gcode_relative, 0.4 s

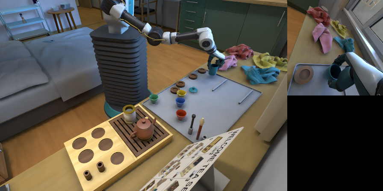R 711 -138 79, 0 0 -100, 88 48 0, 43, tips 15 17 124, 24 75 125, 6 75 125, -10 40 61, -21 40 55. Base. Camera 597 -1175 631, -27 72 -63, 95 32 -4

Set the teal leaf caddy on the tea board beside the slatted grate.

G91 G1 X6.4 Y7.8 Z73.2 A0.1 B-0.1 C1.3 S28.2
M100 (ring) 0.1 0.5 -2.4
M100 (little) -0.5 -0.1 -2.2
